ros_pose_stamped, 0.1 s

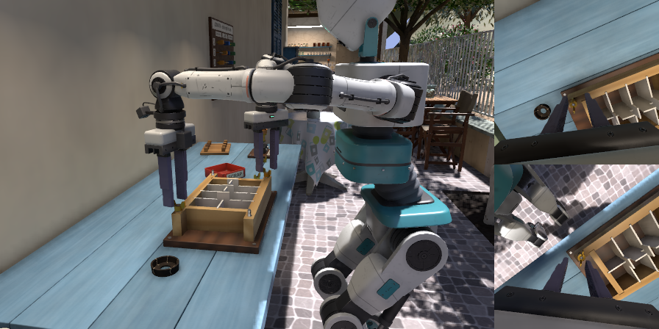R 366 87 102, 0 0 -100, 79 61 0, 42. L 578 355 101, 0 0 -100, -37 -93 0, 42. Base. Camera 365 1161 403, 5 -96 -26, -100 -5 -1
right_pose: {position: {x: 0.3664, y: 0.0867, z: 0.1022}, orientation: {x: -0.440, y: -0.898, z: -0.001, w: 0.000}}
right_gripper: {position: 0.0419}
left_pose: {position: {x: 0.5780, y: 0.3554, z: 0.1009}, orientation: {x: 0.982, y: -0.187, z: 0.001, w: 0.000}}
left_gripper: {position: 0.0419}
base: {forward: 0.0000, left: 0.0000, turn_left: 0.000}

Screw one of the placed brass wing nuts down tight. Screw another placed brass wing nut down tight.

right_pose: {position: {x: 0.3585, y: 0.0667, z: 0.1011}, orientation: {x: -0.420, y: -0.908, z: -0.001, w: 0.000}}
left_pose: {position: {x: 0.5815, y: 0.3336, z: 0.1009}, orientation: {x: 0.986, y: -0.166, z: 0.001, w: 0.000}}
base: {forward: -0.0001, left: 0.0000, turn_left: 0.000}
